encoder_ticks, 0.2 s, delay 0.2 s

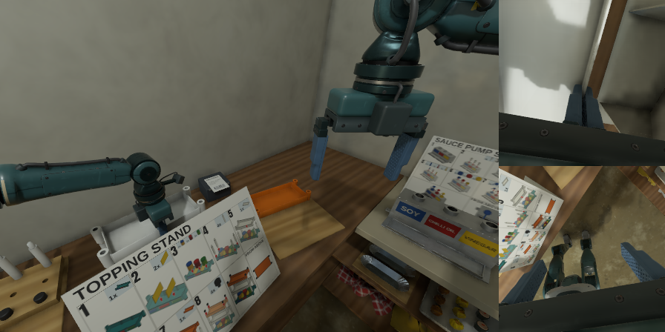R joints 132 41 -102 105 -55 98 -117, 383 -163 1264, 0 0 -100, 0 -100 0, 110. L joints 96 45 -110 91 94 -75 -2, 501 248 986, 0 1 -100, -73 -69 0, 3. Torso joints 479. Base. Camera 120 1 1431, 86 1 -51, 1 -100 0
3555,2516,891,3241,1420,3167,717,110,3145,2563,797,3086,3118,1197,2025,3,479,0,0,2048

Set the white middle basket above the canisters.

3555,2517,891,3242,1420,3167,717,110,3133,2561,796,3082,3111,1206,2025,15,479,0,0,2048
